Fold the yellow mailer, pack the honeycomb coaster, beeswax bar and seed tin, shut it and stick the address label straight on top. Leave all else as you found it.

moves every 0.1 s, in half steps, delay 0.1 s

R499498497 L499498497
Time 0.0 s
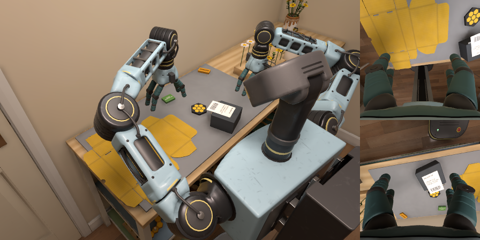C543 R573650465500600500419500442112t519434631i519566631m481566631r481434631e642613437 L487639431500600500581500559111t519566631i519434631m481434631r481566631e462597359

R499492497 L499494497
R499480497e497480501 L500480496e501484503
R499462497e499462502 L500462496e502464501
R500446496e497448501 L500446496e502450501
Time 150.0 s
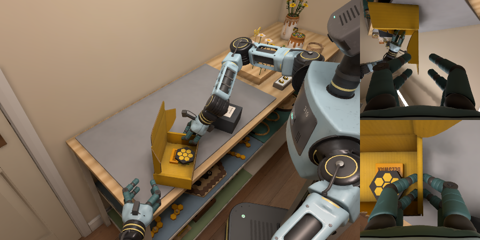C543 R507696435454588509520500598002t519491630i519510630m481510631r481491631e565629495 L471670360509518598400499509033t518525631i519475631m481475631r481525631e538641290

B530543453
Rt500528482i500459465m500459464r500541466 B531546450
B530544451
B526538458
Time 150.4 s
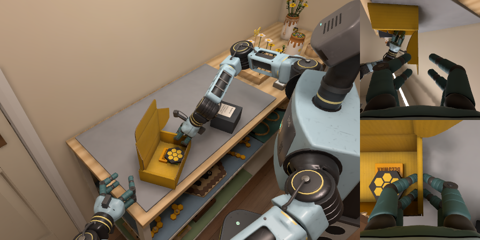C543 R498696434456589515533500595002t519491630i519510630m481510631r481491631e565629487 L451671365522517596403500523033t518525631i519475631m481475631r481525631e510642288

B520529468
B511516481
hold
hold
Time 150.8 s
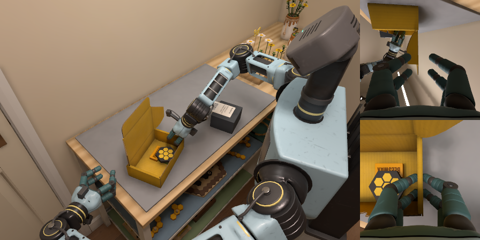C543 R492696435458589520542500591002t519491630i519510630m481510630r481491631e565629481 L438671371532517593405500532033t518525631i519475631m481475631r481525631e489641288

hold
hold
hold
hold
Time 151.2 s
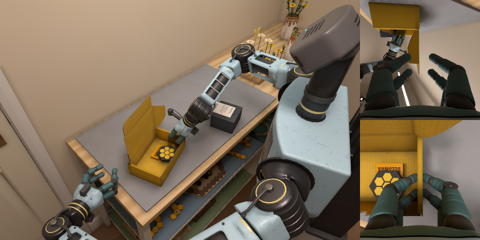C543 R493696436458588520542500591002t519491630i519510630m481510630r481491631e564629481 L440670372532518593405500532033t518525631i519475631m481475631r481525631e490642288

hold
hold
hold
hold
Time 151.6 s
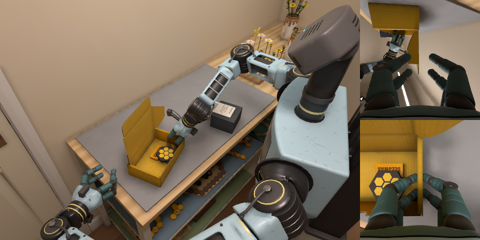C543 R493696435458588520542500591002t519491630i519510630m481510630r481491631e564629481 L439670371532517593405500532033t518525631i519475631m481475631r481525631e489641288

hold
L508502521500502500500
L511506542500504500500
L515510559500506500500
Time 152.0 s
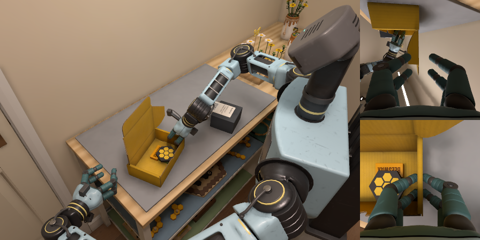C543 R493696435458588520542500591002t519491630i519510630m481510630r481491631e564629481 L440671373532517593406500533033t518525631i519475631m481475631r481525631e489642289

L516510562498506499500
L518510563498506499500
L519508561498506499500
L530506550500508500500
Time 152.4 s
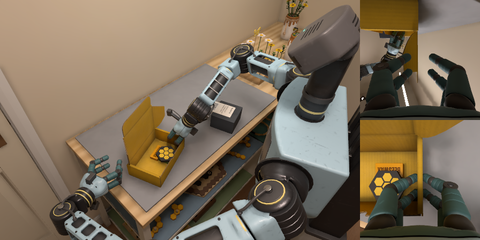C543 R493696435458588520542500591002t519491630i519510630m481510630r481491631e564629481 L442673384536518592407501537033t518525631i519475631m481475631r481525631e487644296

L543502541500510500500
L549500538500510500500
L546498543t500499500m500501500
L540498546t500495499i500507499m500507499r500493499
